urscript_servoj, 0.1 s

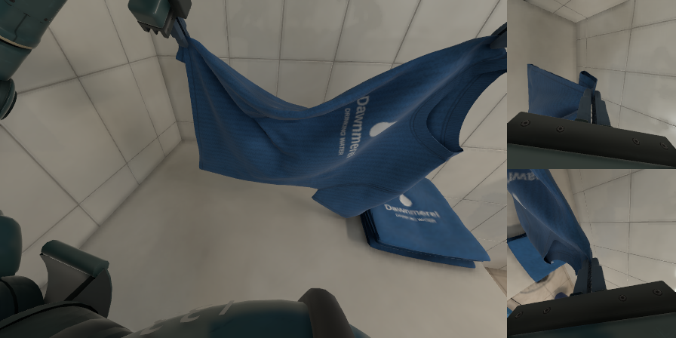R joints 127 44 -87 94 -99 90 -48, 545 -229 1319, 73 -6 -68, 68 12 72, 3. L joints 117 54 -73 99 -111 101 -54, 527 323 1305, 70 22 -67, 70 -10 70, 4. Torso joints 403. Base. Head 18 40. Camera 110 26 1341, 73 24 -64, 31 -95 0
servoj([2.2188, 0.7767, -1.5126, 1.6383, -1.7318, 1.5624, -0.8307]) # right
rq_move(247) # right
servoj([2.0343, 0.9361, -1.2817, 1.7216, -1.9353, 1.7620, -0.9426]) # left
rq_move(245) # left
set_torso([0.403])
set_base([0.000, 0.000, 0.0000])
set_head([0.3125, 0.6987])

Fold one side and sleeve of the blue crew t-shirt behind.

servoj([2.2236, 0.7856, -1.5097, 1.6313, -1.7532, 1.5519, -0.8136]) # right
rq_move(251) # right
servoj([2.0411, 0.9459, -1.2694, 1.7156, -1.9495, 1.7542, -0.9100]) # left
rq_move(253) # left
set_base([0.000, 0.000, -0.0004])
set_head([0.3113, 0.6995])
